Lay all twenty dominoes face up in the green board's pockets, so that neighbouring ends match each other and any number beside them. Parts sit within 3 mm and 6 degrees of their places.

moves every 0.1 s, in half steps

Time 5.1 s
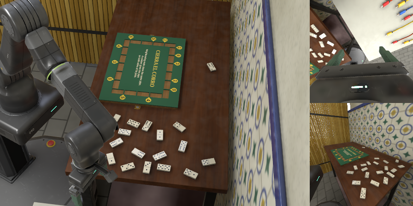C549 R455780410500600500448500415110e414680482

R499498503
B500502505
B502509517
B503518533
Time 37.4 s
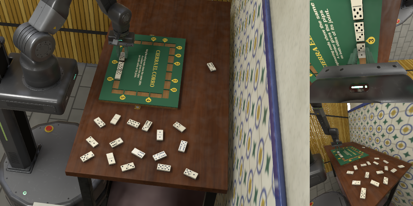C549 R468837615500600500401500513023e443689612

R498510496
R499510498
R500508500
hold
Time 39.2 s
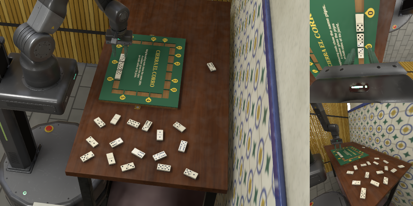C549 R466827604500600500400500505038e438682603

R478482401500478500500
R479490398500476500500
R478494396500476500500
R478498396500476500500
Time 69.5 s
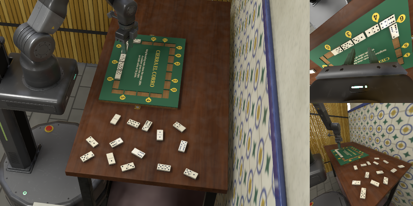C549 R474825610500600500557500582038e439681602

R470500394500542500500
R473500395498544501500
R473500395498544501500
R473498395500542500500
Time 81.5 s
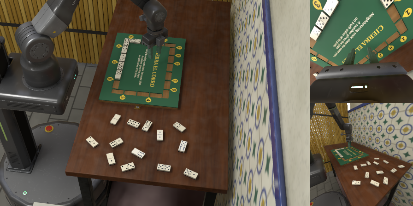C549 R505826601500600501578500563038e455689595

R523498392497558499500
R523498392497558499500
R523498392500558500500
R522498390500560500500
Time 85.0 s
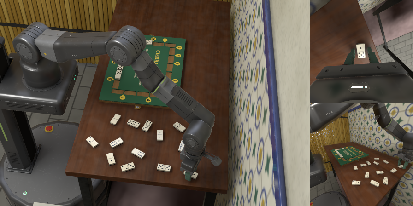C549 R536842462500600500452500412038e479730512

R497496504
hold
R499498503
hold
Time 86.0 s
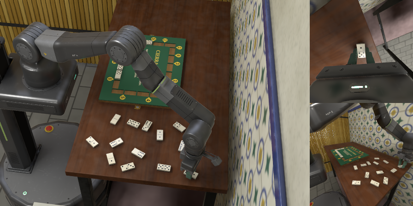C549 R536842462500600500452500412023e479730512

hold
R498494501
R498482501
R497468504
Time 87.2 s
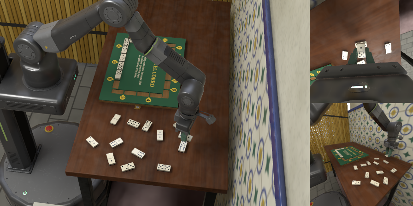C549 R531826495500600500458499409023e473706531

R482498606502494499500
R482498606502494499500
R482498606500494500500
R482498606500494500500
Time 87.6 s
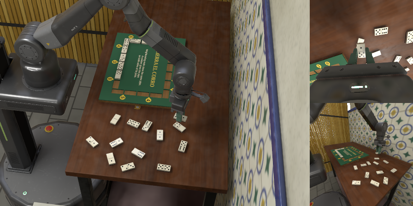C549 R528825518500600500462500407023e471699544

R482498606501494502500
R482498606500494500500
R482500606502494499500
R482498606502494499500
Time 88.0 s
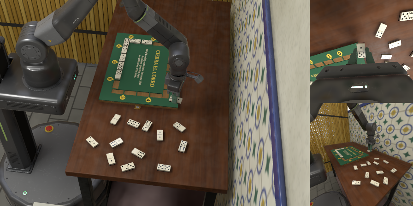C549 R525826541500600500467500406023e469695557

R482498606500494500500
R482498606501494502500
R481498604503494501500
R483498603502494499500
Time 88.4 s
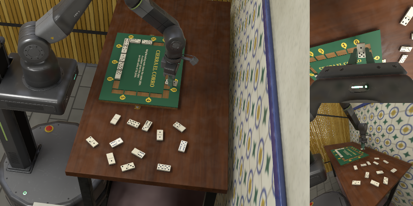C549 R521825565500600500471500404023e467693571

R482498606500494500500
R482500606500494500500
R481500604502494499500
R481498604502494499500
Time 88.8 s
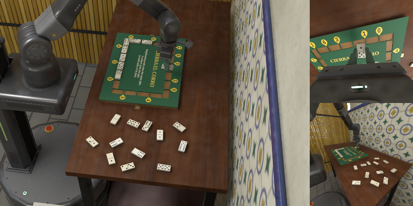C549 R518826588500600500476500403023e463692584

R483498603500494500500
R483498603501494502500
R481498604503494501500
R481498604502494499500
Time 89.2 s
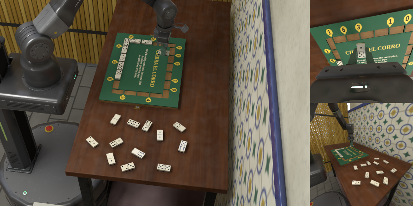C549 R514825612500600500480500402023e459694597

R481500599500494500500
R485504593500494500500
R487510583502494499500
R486514574502494499500
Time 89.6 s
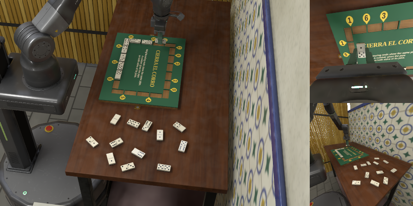C549 R512827630500600499484499401023e456697609

R488520560
R491526545502498499500
R495528525
R497526511
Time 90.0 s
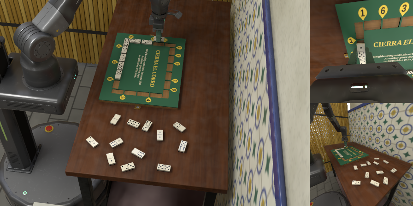C549 R510833640500600500486500401023e456703616

R496520502
R497512499
hold
hold
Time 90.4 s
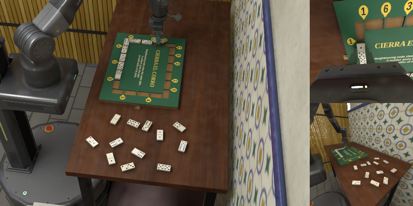C549 R510836641500600500486500401023e457705617

hold
hold
hold
R498498496
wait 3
R499504498500498500500
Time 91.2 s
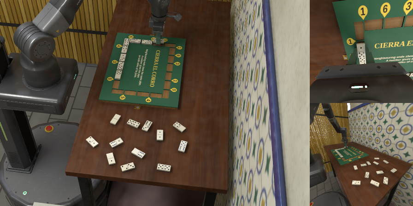C549 R510836640500600500486500401023e457705617

R499508498
R497510499
R497510499
R497508499
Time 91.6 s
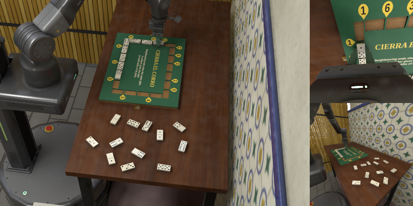C549 R510839640500600500487500401023e458706618

R499506498
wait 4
R497498499500500500515
hold
hold
hold
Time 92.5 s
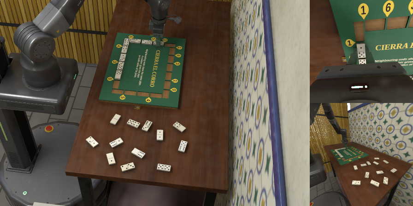C549 R510840640500600500487500401023e458707618

hold
hold
R499490498
R499476498
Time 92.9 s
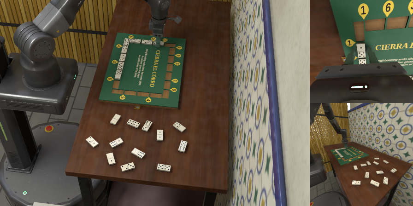C549 R510839640500600500487500401038e458707618

R498462487500502500500
R497448472500508500500
R497448445500516500500
R497460416500524500500
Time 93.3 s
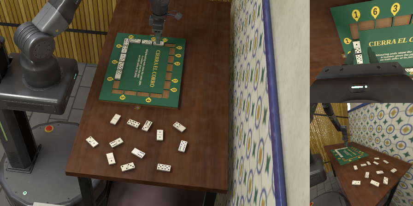C549 R510829634500600500481500402038e455699612

R499474397500528500500
R500484390500532500500
R498492391500534500500
R498498391500534500500
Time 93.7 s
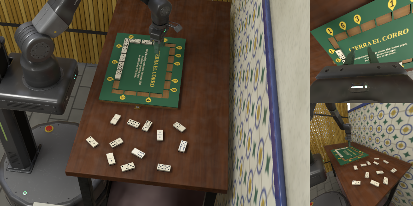C549 R510826611500600501458501409038e456692599

R498498391498534501500
R499498388498534501500
R497498389499532498500
R498498391499532498500
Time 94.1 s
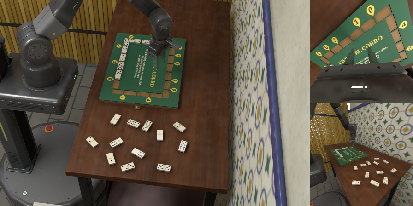C549 R510826587500600501436500423038e459689585

R498498391498534501500
R498498391498534501500
R498498391500534500500
R498498391500534500500
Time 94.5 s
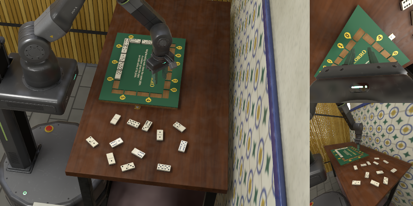C549 R509826563500600501418500442038e461688572

R498500391499532498500
R498500391497532499500
R498498391498534501500
R498498391500534500500
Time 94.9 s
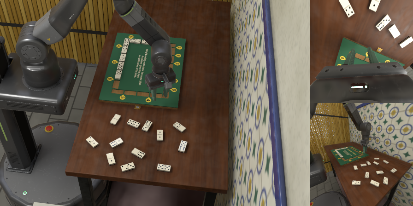C549 R509826539500600500406500465038e463689557

R499502393500534500500
R497508398498532501500
R498518409497532499500
R500528421499530498500
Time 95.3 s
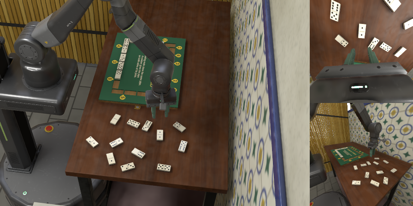C549 R509827519500600501401500486038e465692543

R499538440500526500500
R500546460498518501500
R498546479497510499500
R498538492
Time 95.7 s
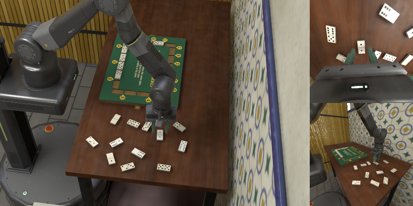C549 R509837506500600500400500504038e470700536

R497528499500502500500
R498518501
R499510503
hold
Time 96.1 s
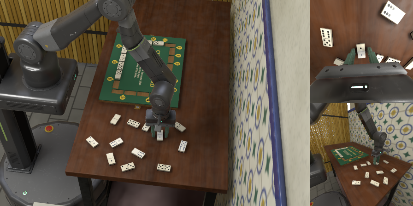C549 R509842506499600500400499505038e472703535

hold
R498498501
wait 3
R499500503
hold
hold
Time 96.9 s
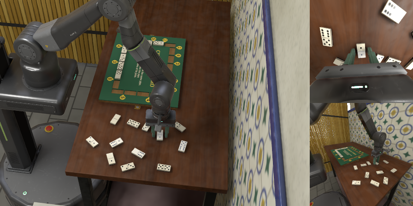C549 R509842506500600500400500505038e473703535

R498498501
hold
R498498501500500500477
hold
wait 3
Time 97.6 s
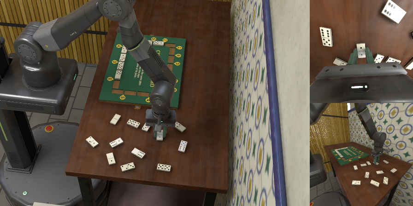C549 R509842506499600500400499505023e473703535

hold
R498496501
R498484501
R499468503
R500450513499494498500
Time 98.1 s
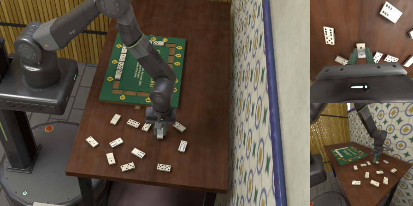C549 R509838507500600500400500504023e471701535

R500440531500488500500
R504444561500480500500
R509456588500474500500
R509472601500470500500
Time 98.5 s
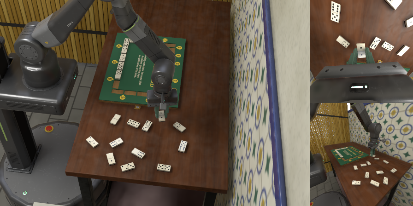C549 R511827522500600500401500488023e465692545

R509484605500468500500
R509494605500466500500
R509496605502466499500
R509498605503466501500
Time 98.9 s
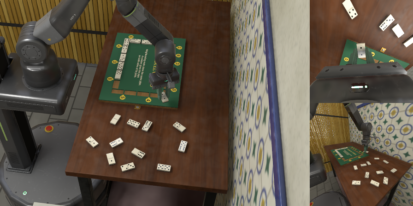C549 R513826545500600500407500463023e464690559

R509498605501466502500
R509500605500466500500
R509500605502468499500
R509498605502468499500
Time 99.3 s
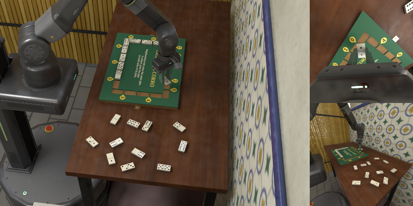C549 R516826568500600500420500441023e464690573

R511498605502466499500
R511498605500466500500
R509498605500468500500
R508500604502468499500
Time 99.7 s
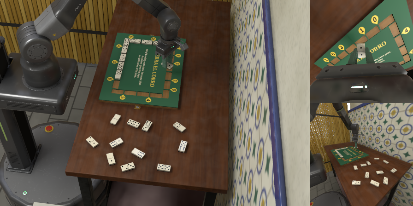C549 R518826592500600499437499422023e463693587

R510498603502466499500
R511498605503466501500
R508498604501466502500
R508500599500466500500
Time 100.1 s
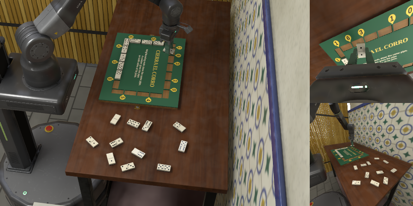C549 R521826615499600499460499408023e462697599

R508504595502468499500
R508508586502470499500
R506514573502472499500
R504520561502478499500
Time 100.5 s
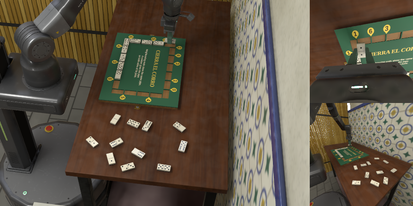C549 R523829633500600500481500402023e461703609

R502526544500484500500
R502528526
R502526513
R499520503502500499500
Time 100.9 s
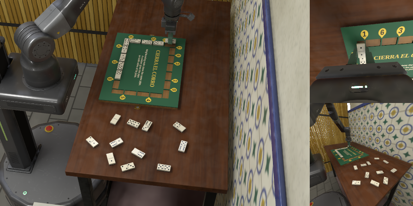C549 R524835639500600500486500401023e463710614

R497512499
hold
R497500499
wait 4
R498498496
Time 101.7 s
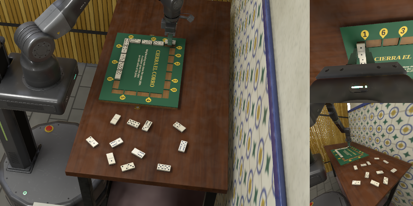C549 R524836639500600500486500401023e464711615

hold
hold
hold
R499502498
R499506498
